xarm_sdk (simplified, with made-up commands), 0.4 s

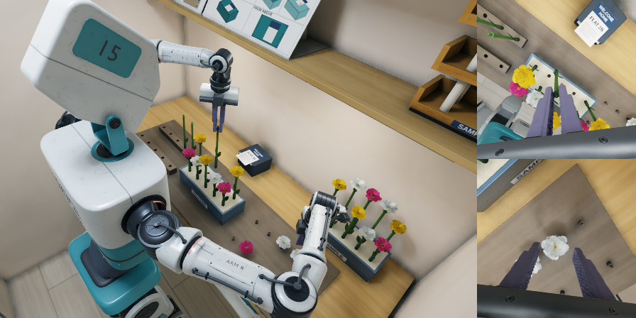R 440 -428 85, 0 0 -100, -74 -67 0, 58. L 465 46 306, 0 0 -100, 67 -74 0, 11. Base. Camera -105 -582 945, 55 49 -68, 72 -69 9
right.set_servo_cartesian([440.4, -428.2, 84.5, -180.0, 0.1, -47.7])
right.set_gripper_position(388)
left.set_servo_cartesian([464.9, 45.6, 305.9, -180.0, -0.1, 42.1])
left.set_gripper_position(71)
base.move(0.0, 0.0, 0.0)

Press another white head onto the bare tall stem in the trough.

right.set_servo_cartesian([440.2, -427.7, 84.9, -180.0, 0.1, -47.8])
left.set_servo_cartesian([448.9, -0.4, 304.2, -180.1, 0.0, 42.2])
left.set_gripper_position(48)
base.move(0.1, 0.0, 0.0)
